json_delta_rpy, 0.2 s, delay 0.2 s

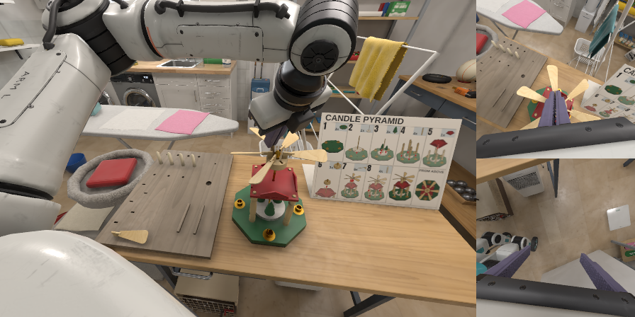R 222 -458 133, 0 0 -100, 1 -100 0, 128. L 493 163 275, 43 30 -85, 81 -55 21, 3. Base. Head 31 39. Camera 143 45 510, 66 40 -63, 52 -85 0

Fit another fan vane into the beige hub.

{"left": {"position": {"x": 2.7, "y": -1.7, "z": -1.6}, "rotation": {"roll": 2.4, "pitch": 3.4, "yaw": 0.1}, "grip": 0.00}}
